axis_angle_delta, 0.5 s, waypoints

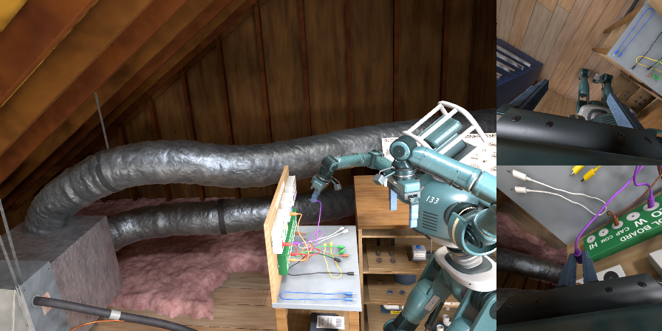R 405 -468 211, 33 -28 -90, 66 75 2, 12. L 331 250 448, 0 0 -100, 0 -100 0, 110. Base. Camera 886 1316 1038, -10 -94 -32, -98 14 -11

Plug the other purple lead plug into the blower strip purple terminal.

right position: 3.5 -3.9 2.5; rotation: -0.05 -0.04 1.00 18.7; gripper: 0.0
left position: 0.0 0.0 0.0
base: 0.0 0.0 0.0
